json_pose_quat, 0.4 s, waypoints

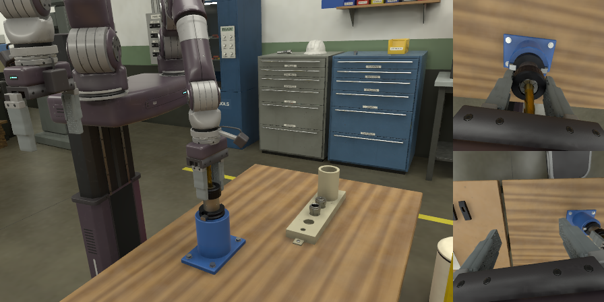R 166 -443 374, 0 1 -100, 0 100 1, 94. L 341 -189 177, 1 0 -100, -23 -97 0, 49. Base. Camera 693 -882 538, -38 87 -32, 92 39 -5
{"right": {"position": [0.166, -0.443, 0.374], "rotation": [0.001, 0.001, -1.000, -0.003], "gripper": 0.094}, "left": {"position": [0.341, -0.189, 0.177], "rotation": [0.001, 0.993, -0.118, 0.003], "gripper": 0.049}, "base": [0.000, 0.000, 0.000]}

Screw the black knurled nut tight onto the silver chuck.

{"right": {"rotation": [0.002, 0.001, -1.000, -0.003]}, "left": {"position": [0.341, -0.190, 0.177], "rotation": [0.000, 0.992, -0.126, 0.003], "gripper": 0.066}}
